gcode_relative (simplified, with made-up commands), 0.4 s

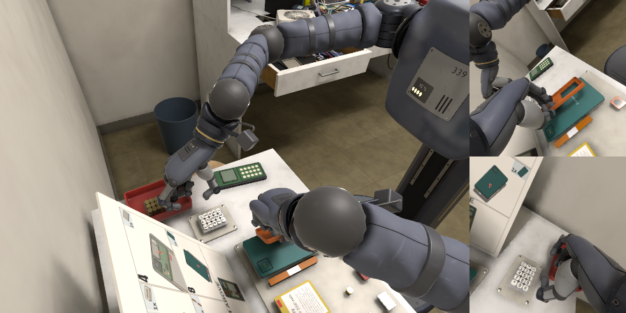R 677 5 845, -1 17 -99, 99 10 1, 29, tips 16 17 107, 16 77 107, 6 43 74, -10 40 66, -21 39 59. L 551 138 866, 0 0 -100, 7 100 0, 0, tips 17 -40 123, 24 -55 125, 6 -54 124, -10 -43 56, -22 -42 51. Base. Camera 732 374 1328, -26 -67 -69, -93 35 1

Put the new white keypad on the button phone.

T1 G91 G1 X-25.8 Y22.2 Z-9.7 A0.0 B0.0 C0.0 S29.3
T2 G91 G1 X0.0 Y0.0 Z0.0 A0.0 B0.0 C0.0 S0.4
